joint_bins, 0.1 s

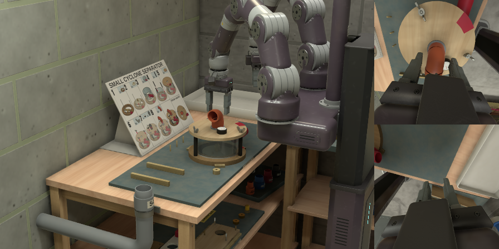R joints 36 21 21 103 -1 34 -64, 362 -408 217, 0 -1 -100, 48 -88 1, 30. L joints -40 24 37 78 0 41 -51, 383 -88 193, 0 -1 -100, -100 3 0, 60. Torso joints 803. Base. Camera -494 1801 876, 44 -83 -34, -88 -47 0

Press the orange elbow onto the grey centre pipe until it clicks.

128 128 128 128 128 128 128 82 130 117 125 135 128 135 126 162 128 128 128 128
